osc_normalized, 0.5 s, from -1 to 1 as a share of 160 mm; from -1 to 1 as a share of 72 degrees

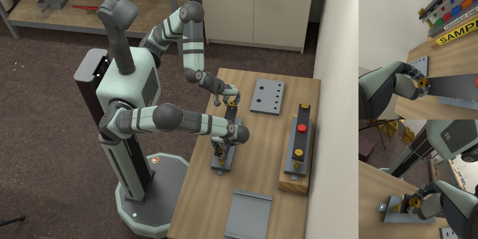R 436 -118 134, 2 0 -100, -87 50 -2, 22, tips 13 21 104, 20 55 105, 5 55 105, -8 35 51. L 437 105 154, 1 -1 -100, -77 -63 0, 21, tips 13 -21 105, 20 -55 105, 5 -56 106, -8 -35 49. Base. Camera 685 -955 1461, -27 56 -78, 95 28 -13

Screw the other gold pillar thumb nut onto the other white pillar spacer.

[0.000, 0.000, 0.000, 0.000, 0.000, 0.000, 0.85, 0.000, 0.000, 0.000, 0.000, 0.000, 0.000, 0.000, 0.000, 0.000, 0.000, 0.000, 0.000, -0.004, -0.003, -0.059, 0.000, 0.000, 0.000, 0.81, 0.002, -0.007, -0.002, -0.004, -0.002, -0.002, 0.000, -0.006, 0.001, -0.002, 0.008, 0.025, 0.000, 0.000, 0.000]
